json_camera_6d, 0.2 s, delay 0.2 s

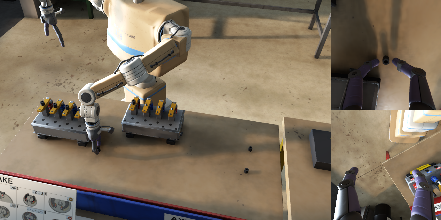R -559 -361 1617, -1 73 68, 71 48 -51, 126, tips 0 -74 146, 0 74 147. L -307 172 1455, -1 73 69, -4 69 -73, 30, tips 0 24 146, 0 -23 147. Base. Camera 1142, 1 -73 -68
{"right": {"position": [-0.559, -0.361, 1.617], "rotation": [0.702, -0.484, 0.523, 0.713, 0.482, -0.510], "gripper": 0.126, "thumb": [0.000, -0.074, 0.146], "index": [0.000, 0.074, 0.147]}, "left": {"position": [-0.307, 0.172, 1.455], "rotation": [0.999, 0.033, -0.020, -0.037, 0.686, -0.727], "gripper": 0.030, "thumb": [0.000, 0.024, 0.146], "index": [0.000, -0.023, 0.147]}, "base": [0.000, 0.000, 0.000]}

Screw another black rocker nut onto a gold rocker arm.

{"right": {"position": [-0.559, -0.361, 1.617], "rotation": [0.702, -0.485, 0.522, 0.713, 0.482, -0.510], "gripper": 0.126, "thumb": [0.000, -0.074, 0.146], "index": [0.000, 0.074, 0.147]}, "left": {"position": [-0.306, 0.173, 1.457], "rotation": [0.999, 0.033, -0.019, -0.037, 0.685, -0.728], "gripper": 0.020, "thumb": [0.000, 0.018, 0.146], "index": [0.000, -0.018, 0.147]}, "base": [0.000, 0.000, 0.000]}
